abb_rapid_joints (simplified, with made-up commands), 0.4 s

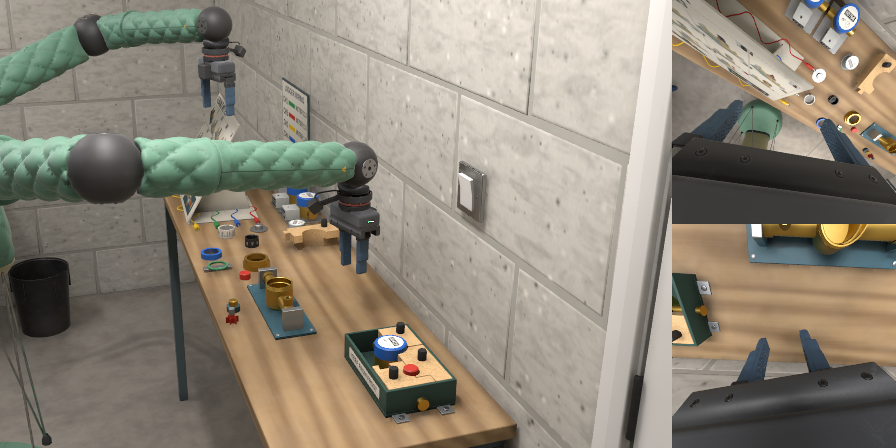R joints -17 104 8 91 103 -81 7, 647 -782 112, -1 -1 -100, 6 100 -1, 44. L joints 109 16 -87 93 -72 97 -101, 714 -130 310, 0 0 -100, 0 -100 0, 110. Torso joints 593. Camera -301 -1971 764, 57 75 -35, 80 -60 0
T_ROB_R: MoveAbsJ [-17.0,104.1,8.1,91.3,102.6,-81.0,6.8], v10, fine, tool0;
T_ROB_R: g_MoveTo 43.6;
T_ROB_L: MoveAbsJ [108.6,15.9,-87.1,93.0,-71.9,96.6,-101.3], v10, fine, tool0;
T_ROB_L: g_MoveTo 110.0;
Set_torso [593.3];

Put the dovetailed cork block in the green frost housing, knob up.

T_ROB_R: MoveAbsJ [-28.8,112.7,15.8,96.5,107.4,-71.3,16.9], v400, fine, tool0;
T_ROB_L: MoveAbsJ [108.7,15.8,-87.1,93.0,-71.9,96.6,-101.2], v10, fine, tool0;
